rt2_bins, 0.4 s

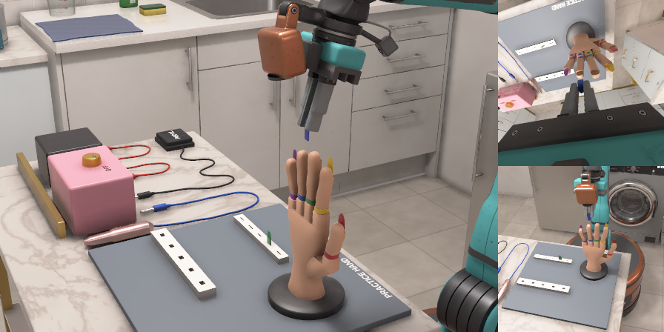R 509 84 306, 30 3 -95, -7 100 1, 11. Camera 965 978 674, -34 -85 -40, -93 38 -1

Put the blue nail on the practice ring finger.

0 130 128 113 128 128 128 254
